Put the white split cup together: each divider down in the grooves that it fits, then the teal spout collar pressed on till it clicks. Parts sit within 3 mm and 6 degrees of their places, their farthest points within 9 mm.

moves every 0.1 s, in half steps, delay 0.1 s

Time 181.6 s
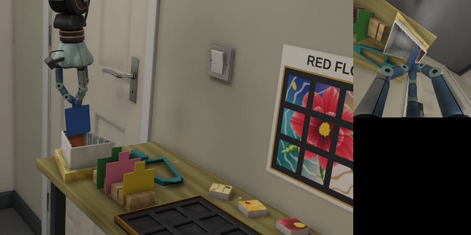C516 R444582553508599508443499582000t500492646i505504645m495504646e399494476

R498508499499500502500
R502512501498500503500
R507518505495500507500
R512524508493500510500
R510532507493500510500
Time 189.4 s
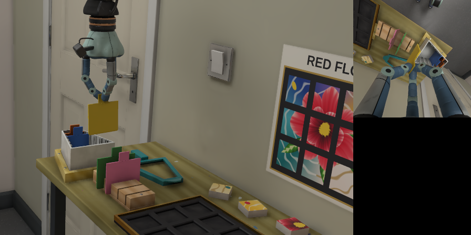C516 R461572533506600502444502583000t500492646i506505645m495505646e401492468

R438518574503500499500
R445520567503500499500
R459522550501498498500
R478524529
R490522510t499528480i473480474m528478472
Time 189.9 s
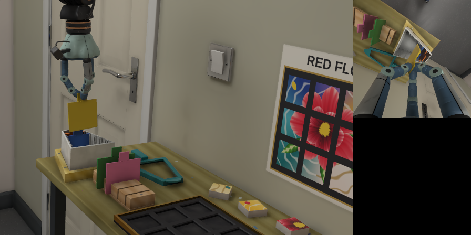C516 R448578549508600503443502582000t500492646i506505645m495505646e400494475

R498512503
R500504500503500499500
hold
hold
hold
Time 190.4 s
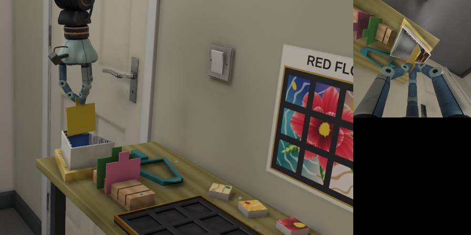C516 R447579549508600504443501582000t500492646i506505645m495505646e400494475

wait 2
R501504498502500501500
R501508498t499529479i474480475
R503510499502500501500
R501512498
R499510497
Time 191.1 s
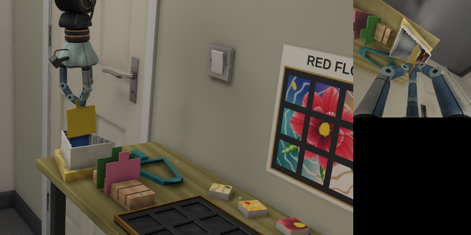C516 R448582549507600505443500582000t500492646i506505645m495505646e400494475

R497506498
R498508499t499529479m527478472
R502512501499500502500t499529479
R507518505495500507500t499529479
R510524507493500510500t499529479i474480476
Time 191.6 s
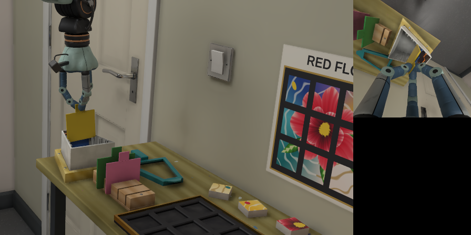C516 R448585549505600504443500582000t500492646i506505645m495505646e401495476

R508532506494500508500t499529479
R505538503497500505500t499529479i475480476
R502546501t499529479
R500552500t499529479
R500544500t499529479
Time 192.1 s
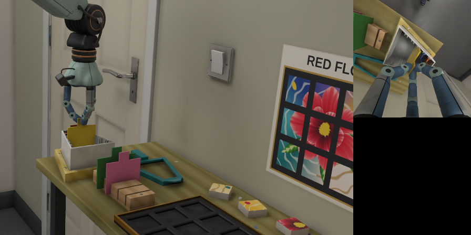C516 R449596550501600501443500582000t500492646i506505645m495505646e406500482

R500532500t498529479m527478473
R498518499t498529479
R498510499t498529479
R500504500t498529479i475480477
Rt498529479
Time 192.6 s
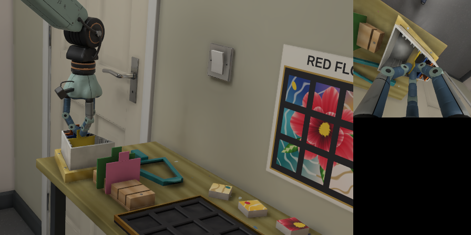C516 R449601550501600501443500582000t500492646i506505645m495505646e406501483

Rt498529479
Rt498529478i476480477
Rt499523485i480485484m522484481
Rt500508496i493494496m508493495
R500500500t500499500i501500500m499500500
Rt500497500i503501500m497501500
R501502498t500496500i504502500m496502500
Rt500484499i516508500m484508500
R501500498t500483499i519509500m481509499
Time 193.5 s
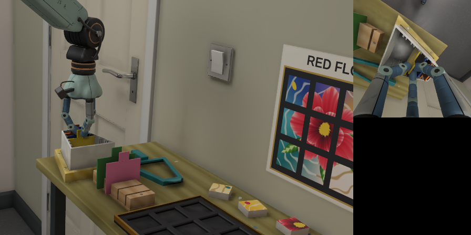C516 R449601549501600501443500582011t500485647i511508646m490508646e406501483

Rt500488500i515507501m485507500
Rt500496500i505502500m494502500
Rt500501501i500500501m500500501
Rt500501500
hold
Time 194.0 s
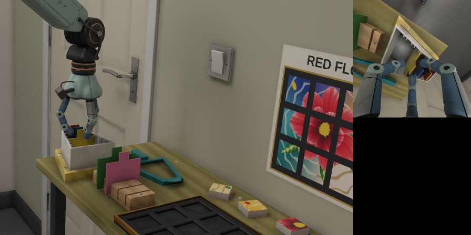C516 R449601549501600501443500582037t500474647i523514646m477514646e406501483

hold
hold
R500484500t500505500i495497500m505497500
R501468498i491495500m508495500
R503456495i495497500m504497500
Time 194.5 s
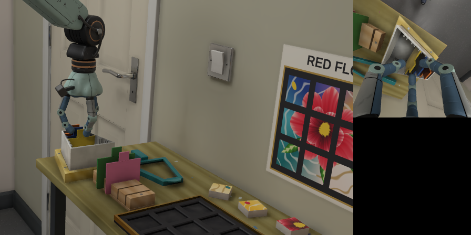C516 R449597549501600501443500582029t500478646i520511647m481511647e406500482

R511450488t500505500i495497500m504497500
R529452469t500505500i497498500m503498500
R544460446t500503499i495497498m505497498
R556474432t500510495i485491492m515492492
R561486425t500503499i495497498m505497498
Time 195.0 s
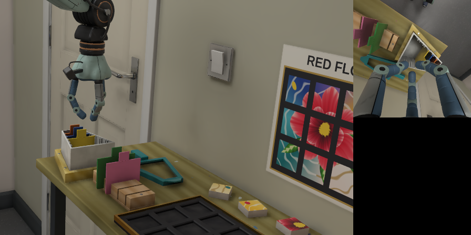C516 R458586538501600501443499582012t500484645i511506645m488507645e405496475

R565496423t500508497i491495495m508495496
R565504423497502501500t500508497i491495495m509495495
R562518424t500496503i507504504m493504504
R558528428
R543538447t500493503i508505504
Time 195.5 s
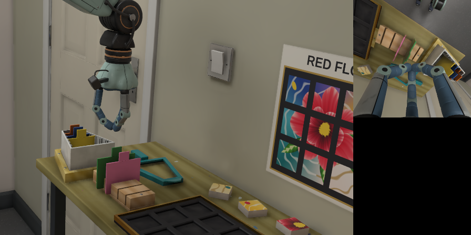C516 R475589518500600500444500583009t500487646i510505645m489506645e410496469

R528546466
R513546485
R503540495
R500524500
R497510501
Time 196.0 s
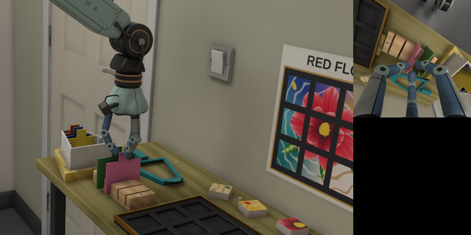C516 R479600513500600500444500583017t500483647i514508647m486508647e415498470

hold
R500500500
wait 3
Rt500505500i495498500m505498500
hold
Rt500505500i495498500m505497500
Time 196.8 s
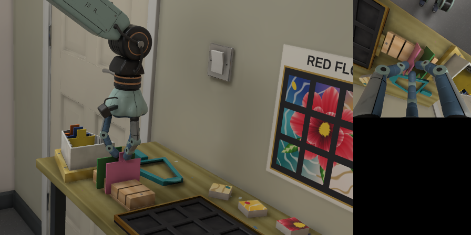C516 R479600513500600500444500583011t500487647i512507647m488507647e415498470

Rt500505500i495497500m505497500
Rt500505500i495497500m505497500
Rt500500499i497498499m506496499
Rt500506497i492495495m508495495
Rt500517490i480488485m520488485
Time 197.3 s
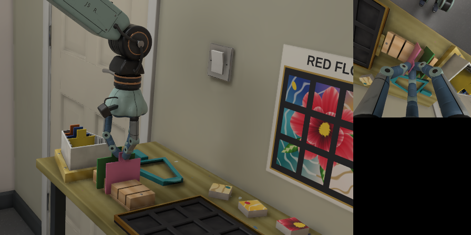C516 R479600513500600500444500583003t500488647i507505647m493505648e415498470

Rt500526483i471483474m529483473
Rt500528481i469481470m531481469
R500492500i470481471m530481470
R500480500t500526482m530481471
R500464500
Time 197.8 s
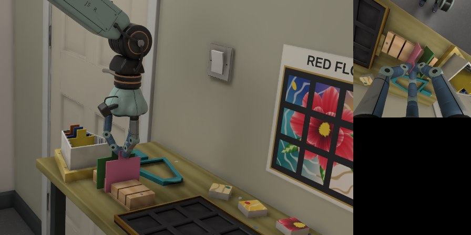C516 R479598513501600500444500583000t500491646i505504645m495504646e414498470

R500452500
R501438503
R501422503
R494416508501500498500
R483422518
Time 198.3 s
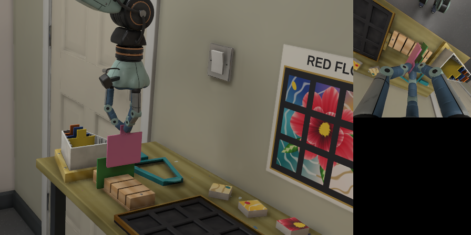C516 R479580514501600500444500583000t500491646i505504645m495504646e409494467

R470436533501500498500
R456454550499500497500
R446472562501500496500
R438494566
R437510568501500498500
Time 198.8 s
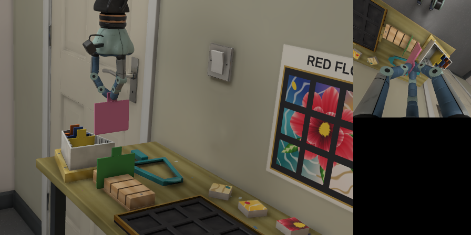C516 R466569528504600501444502583000t500491646i505504645m495504646e402492467

R437520568502500497500
R441526566
R449528557503500499500
R463530540503500499500
R479528520
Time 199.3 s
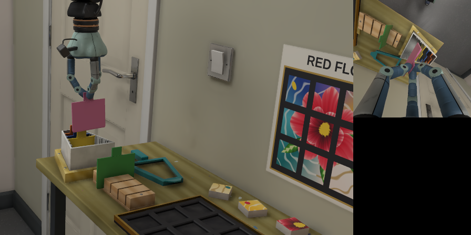C516 R451576543506600502444502583000t500491646i505504645m495504646e400493472

R492520509
R499512502
hold
hold
R500500500
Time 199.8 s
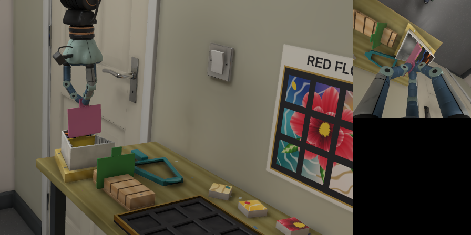C516 R450579545506600503444501583000t500491646i505504645m495504646e400493473

Rm529481472
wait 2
R501504498503498499500
R504510498504498501500
R503512499504500501500
R500512500
R497508498
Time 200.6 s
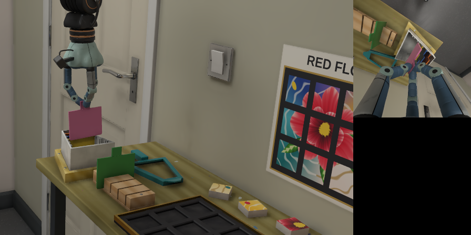C516 R451581544506600505443499582000t500491646i505504645m495504646e400493473

R497506498
R498508499
R502512501499500502500
R505518503495500507500
R508524506494500508500
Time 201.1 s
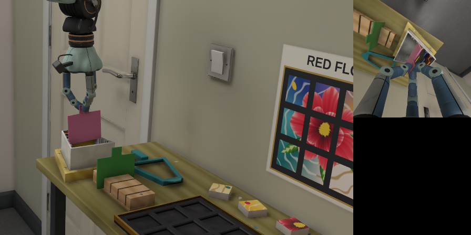C516 R451584544505600505444499583000t500491646i505504645m495504646e402494474

R508532506495500507500
R503540502497500505500
R502546501
R500550500
R500544500
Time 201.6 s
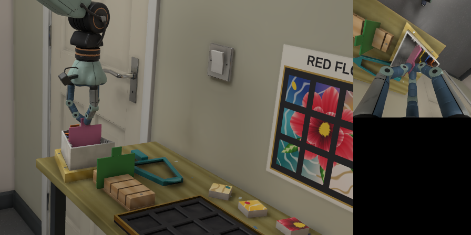C516 R452596545500600501443499582000t500491646i505504645m495504646e406498480

R500532500
R500520500
R498510499
R500504500
hold
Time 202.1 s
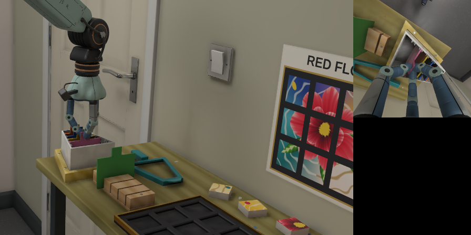C516 R452601545500600501443499582000t500491646i505504645m495504646e407500481

hold
R500500500t500521487i476485480m523484481
Rt500507497i491495495m508494495
Rt500499500i501500500m499500500
R501500498t500497500i503501500m498501500
Rt500495499i504502499m496502499
R501500498t500483499i515507500m484508499
Rt500485500i518508500m481509499
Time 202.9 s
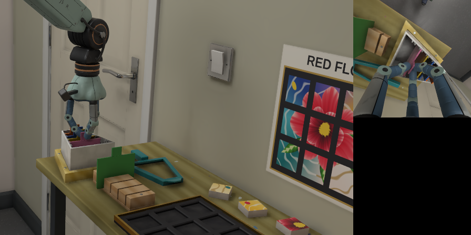C516 R452601545500600501443499582011t500484646i510507645m490507645e407499481

Rt500490501i515507501m484507501
Ri506503501m494503501
R500500500m500500501
R500498500t500505500i496498501m504498501
R500486500i491495500m510494500
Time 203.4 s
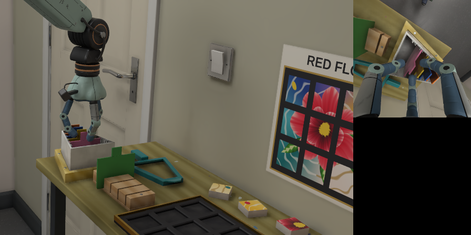C516 R452600545500600501443499582034t500476647i522513647m478513647e407499481

R501470498t500505500
R507458493t500505500i495497500m505497500
R516450484t500505500i497498500m503498500
R531454465t500503499i496498498m504498498
R547462449t500508496i488493494m512493494
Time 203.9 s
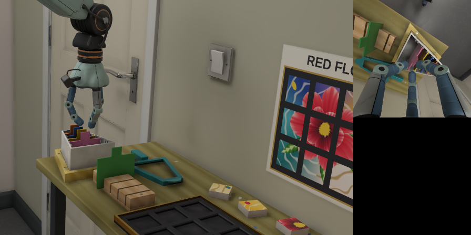C516 R456590541500600502443499582018t500483646i515508646m486508646e405496476

R557478437498500499500t500501500i499500500m500500501
R562492431i502502502m497502502
R559510434
R554526442
R538540458
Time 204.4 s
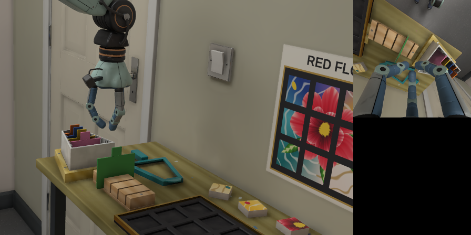C516 R472589524500600501443499582016t500484646i513508647m486508647e409496471

R521546476498500499500i501500500
R508544488
R502538497
R500522500
R499510502
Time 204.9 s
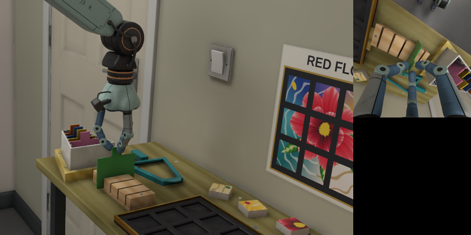C516 R475600520501600501443500582017t500484646i514508647m486508647e413498472

hold
R500502500
hold
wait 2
Rt500504500i496497500m505497500
hold
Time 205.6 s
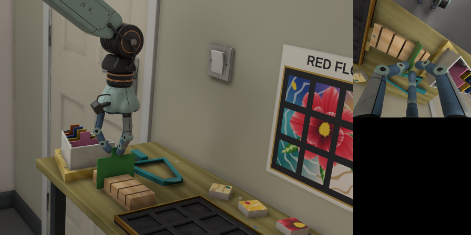C516 R475600520501600500443500582016t500484646i514508647m486508647e413498472

Rt500504500i496497500
Rt500504500i495497500m505497500
Rt500504500i495498500m505497500
Rt500499500i495497500m505497500
Rt500505498i493496496m507496496
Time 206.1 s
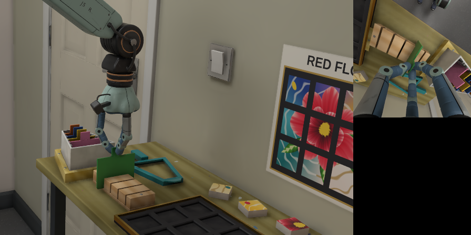C516 R475600520501600501443500582005t500488647i508505648m492505648e413498472

Rt500516491i481489486m519488485
Rt500526484i472483475m528483474
Rt500528480i470482471m530482470
R500490500t500527481i469482471m530482472
R500474500t500526482m530482471
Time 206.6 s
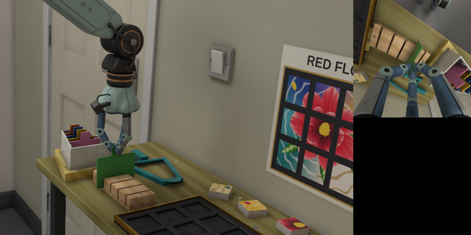C516 R475599520501600500443500582000t500491645i505504645m495504645e413498472

R499460502
R499452502
R489446512
R472444527501500498500
R454446546501500496500
